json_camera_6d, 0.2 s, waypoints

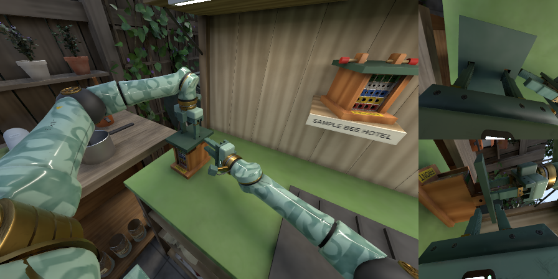R -7 20 552, -61 -44 65, -1 -83 -56, 31. L -81 -23 590, -1 82 57, 80 35 -49, 60. Base. Head 34 34. Camera 1338, 0 -82 -57
{"right": {"position": [-0.007, 0.020, 0.552], "rotation": [-0.789, 0.352, -0.504, -0.008, -0.825, -0.565], "gripper": 0.031}, "left": {"position": [-0.081, -0.023, 0.590], "rotation": [0.605, -0.450, 0.656, 0.796, 0.351, -0.494], "gripper": 0.060}, "base": [0.000, 0.000, 0.000], "head": [0.589, 0.602]}

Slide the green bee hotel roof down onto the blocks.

{"right": {"position": [-0.019, 0.014, 0.559], "rotation": [-0.790, 0.352, -0.502, -0.008, -0.825, -0.565], "gripper": 0.031}, "left": {"position": [-0.081, -0.021, 0.591], "rotation": [0.598, -0.447, 0.665, 0.801, 0.342, -0.491], "gripper": 0.050}, "base": [0.000, 0.000, 0.000], "head": [0.589, 0.602]}
